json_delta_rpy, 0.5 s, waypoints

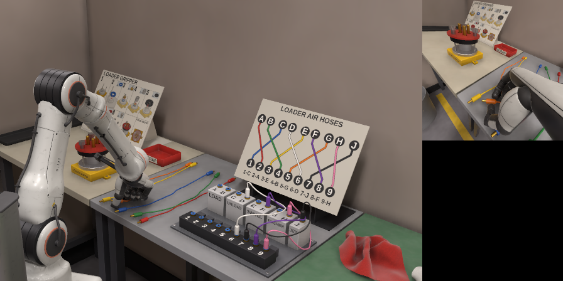R 608 19 -1, 4 39 -92, 100 -9 0, 7, tips 25 46 154, 25 87 156, 9 62 105, -14 57 94, -30 55 85. Base. Camera -938 -658 890, 91 21 -36, 23 -97 2

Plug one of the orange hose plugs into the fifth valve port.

{"arm": {"position": {"x": 0.7, "y": 1.5, "z": 1.6}, "rotation": {"roll": 0.1, "pitch": 0.0, "yaw": 15.4}, "thumb": {"thumb_x": -0.1, "thumb_y": 0.0, "thumb_z": 0.0}, "index": {"index_x": 0.4, "index_y": -0.1, "index_z": 0.1}, "middle": {"middle_x": -0.8, "middle_y": 0.6, "middle_z": 0.8}, "ring": {"ring_x": -0.1, "ring_y": -0.1, "ring_z": 0.0}, "little": {"little_x": -0.3, "little_y": -0.2, "little_z": 0.1}}, "base": {"forward": 0.1, "left": -0.2, "turn_left": 0.1}}
